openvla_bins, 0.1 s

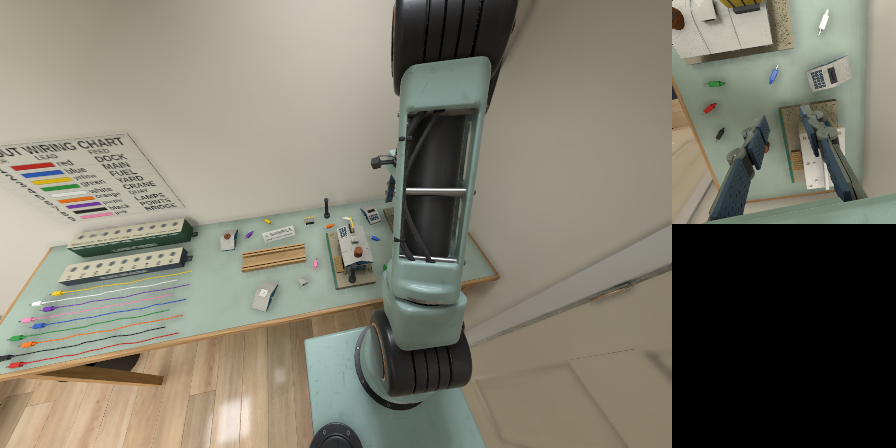R 193 -72 759, 0 61 79, -29 -76 58, 44. Base. Head -11 52. Camera 741, 0 -62 -79

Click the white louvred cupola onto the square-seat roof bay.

110 139 120 128 127 125 82 128 128 128 128 128
